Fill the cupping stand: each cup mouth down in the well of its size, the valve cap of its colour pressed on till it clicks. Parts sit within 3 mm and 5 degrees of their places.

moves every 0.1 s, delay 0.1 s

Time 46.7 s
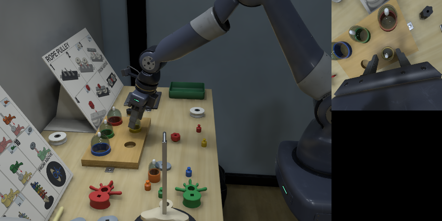C527 R474626475471595509530500595053e552518448

R514477461500482501500
R515493451500482500500
R514500446500482500500
R515500444499481501500
R515500445499481501500
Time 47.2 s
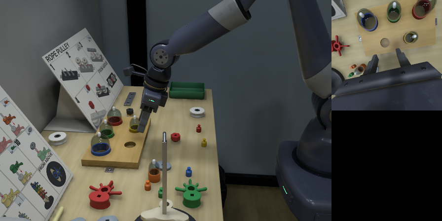C527 R482619448468595498493500600053e564508437

R515500446500482501500
R514502449500485500500
R512504456499488500500
R509508468499493500500
R507509479
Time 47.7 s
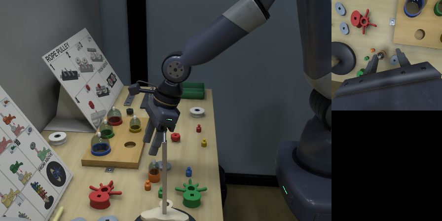C527 R489621423469594490469500595053e568506429

R504506490
hold
hold
hold
hold
hold
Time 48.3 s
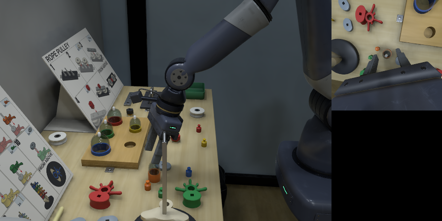C527 R490622420469594489469500595053e567506428

R501508500500499500500
R502517498
R502522497
R502522498500499501500
R501520499
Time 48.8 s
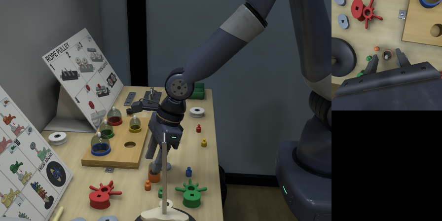C527 R490631419469594489467500594053e561509427

R501514500
R501508500
hold
hold
R501499501500500500469
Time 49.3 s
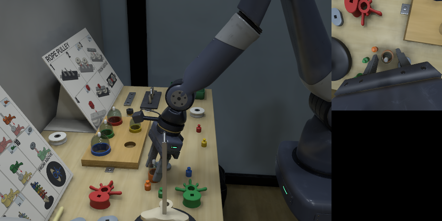C527 R490636419469594489467500594053e558511427

hold
hold
hold
hold
hold
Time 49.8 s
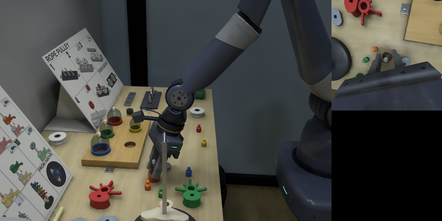C527 R490635419469594489467500594033e558511427

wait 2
R501488500500501500500
R500476501500502500500
R497464507500508500500
R493459514500514500500
R486463526500517500500
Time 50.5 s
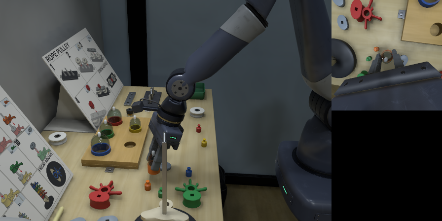C527 R490627420468594491472500596032e564508427

R480474537500518500500
R475486544500518500500
R475496545501517500500
R477505543501516500500
R479510537500514501500
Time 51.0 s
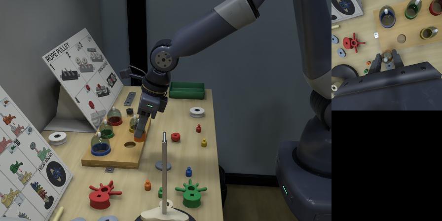C527 R478615440468595501505500600032e565508433

R484516528500509501500
R490520519
R495521510
R498518505
R500510502
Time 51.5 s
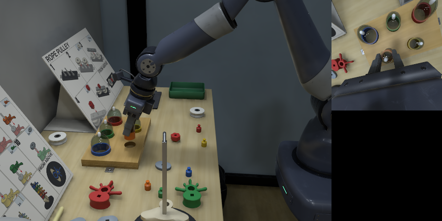C527 R470625453468594506519500598032e553516439

hold
R501499500
hold
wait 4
R501501500
R501502500
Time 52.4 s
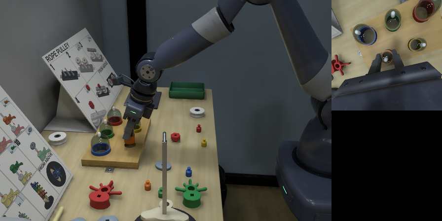C527 R470626454467594506519500598032e553516439

R501503500
R501504500
R501505500
R502506500
R502506500
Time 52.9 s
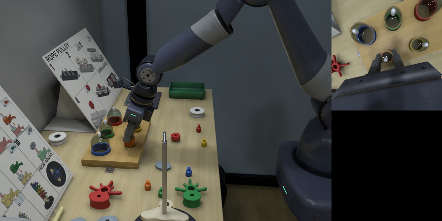C527 R470629454467594506519500598032e552517439

R501505500
R501504500
R501505500
R501505501
R501505501
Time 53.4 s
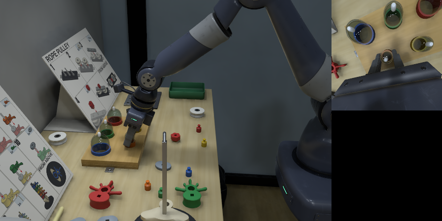C527 R470633454467594506519500598032e550519439

R501504500
R501499500
hold
hold
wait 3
R501499500500500500514
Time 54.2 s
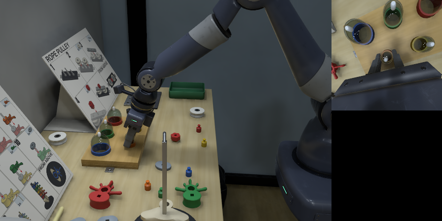C527 R470633454467594506519500598032e550519439

hold
hold
hold
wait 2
R503488500
R507477498500499500500
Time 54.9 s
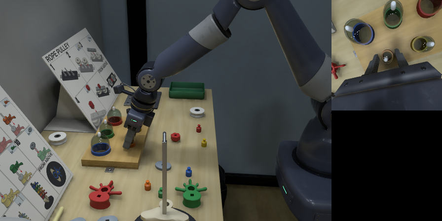C527 R471633454468594506519500598046e551518439

R518470490500496499500
R529472481500494499478
R538479475500493499500
R542488471500493498500
R544494468500493498500
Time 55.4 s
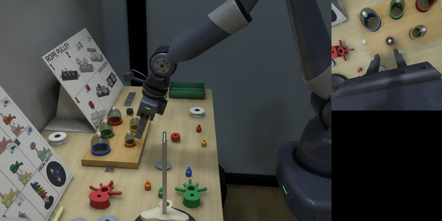C527 R484620445468595503509500600032e567506434

R544499469499493498500
R545503469499493498500
R542506470500493498500
R536510474500495499500
R528515480499497499500
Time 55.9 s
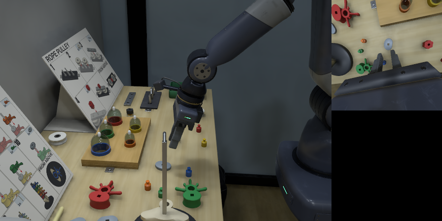C527 R506620430471596500498499600024e579501429

R518518487
R509517493
R504510498
R502503500
hold
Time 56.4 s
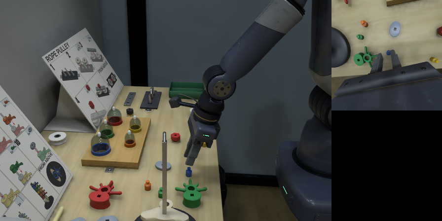C527 R514628423472596499495500600024e578501427

hold
hold
hold
R500500501
R499500501
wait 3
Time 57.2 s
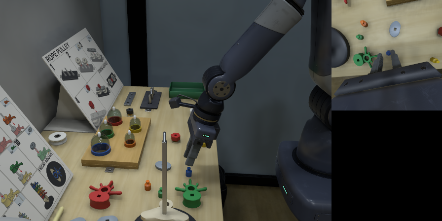C527 R514628423472596499495500600024e578502427

R500507501
R500514502500501500500
R500518502
R500520501
R501517501
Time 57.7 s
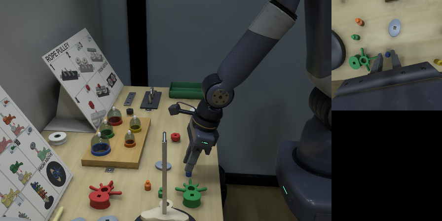C527 R514634424472596499496500600024e573504427

R501512501
R501506501
hold
hold
R500499500500500500483
hold
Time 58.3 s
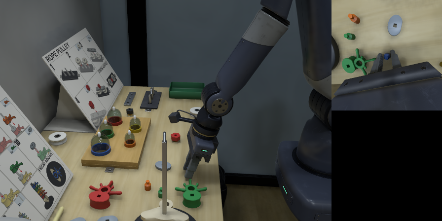C527 R514639424472596499496500600024e567506426

hold
hold
hold
hold
R501489501
R499477501
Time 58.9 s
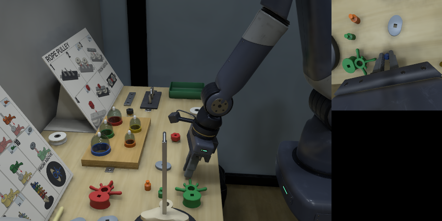C527 R514639424472596499496500600016e567506426

R494466503500502501500
R487460505500503500500
R475462509500503500500
R465471513500503500500
R458480516500503500500
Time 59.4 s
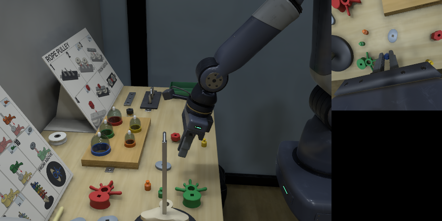C527 R508622426471596500499500600016e579501428

R454486517500503500500
R452491517500503500500
R452493517501503501500
R453494517501504501500
R453495517500504501500
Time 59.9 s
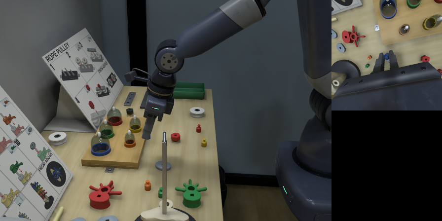C527 R483614434472596501505500600016e566507430

R453495517500503501500
R454496516500503500500
R459498514
R466501512500501501500
R476503509
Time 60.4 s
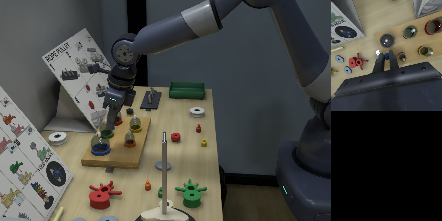C527 R458612443473596503510500599016e549518434

R485505506
R492504503
hold
hold
hold
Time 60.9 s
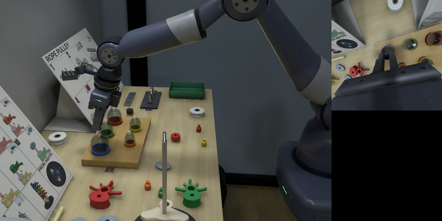C527 R450615445472596503511500599016e543524436

hold
hold
R502498500
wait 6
R501500500
R500502500
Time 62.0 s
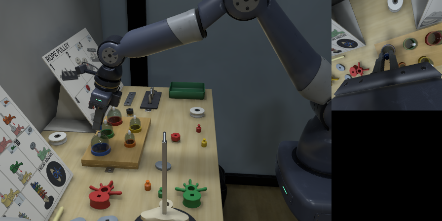C527 R450614445472596503511500599016e544524436

R500504499
R501505499
R502505500
R501505501
R501505501
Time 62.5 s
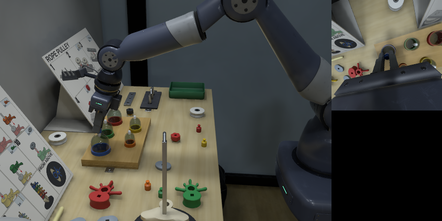C527 R450617445472596503511500599016e543525436

R501505500
R501505500
R501505500
R501504500
R502506500
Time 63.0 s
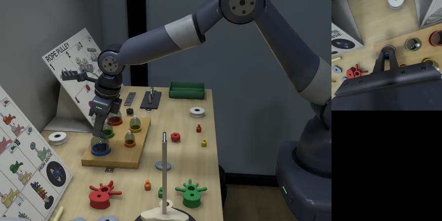C527 R449620445471596503511500599016e542526436

R502507500
R500499500500500500500
R501499500
hold
hold
